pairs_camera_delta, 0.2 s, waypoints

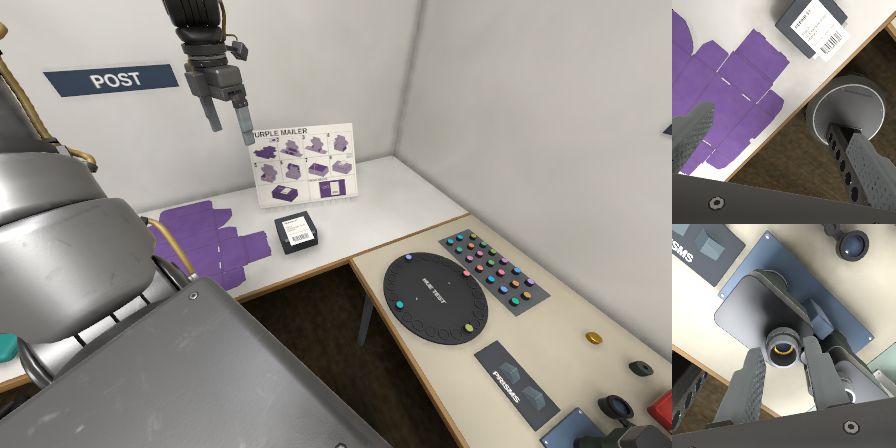R 482 326 272, 0 72 69, 98 13 -13, 33. L -228 -202 490, 0 72 69, 80 42 -44, 110. Base. Head 37 44. Camera 1463, 0 -72 -69

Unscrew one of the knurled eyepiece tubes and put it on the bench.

R: position x=+1 y=+3 z=+3 rotation rx=+0.0 ry=+16.0 rz=+15.8 | L: position x=+0 y=+0 z=+0
